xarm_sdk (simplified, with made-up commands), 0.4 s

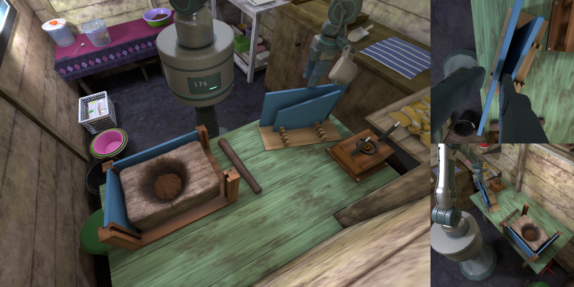R 362 374 1020, 1 -1 -100, 100 -8 1, 28. Base. Camera 862 -79 1504, -56 8 -83, 22 97 -6
arm.set_servo_cartesian([361.6, 374.1, 1020.3, 179.7, 0.3, 85.2])
arm.set_gripper_position(265)
base.move(0.0, 0.0, 0.0)

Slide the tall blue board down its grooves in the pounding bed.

arm.set_servo_cartesian([360.0, 373.6, 988.1, 179.7, 0.3, 85.2])
base.move(0.1, -0.2, 0.0)
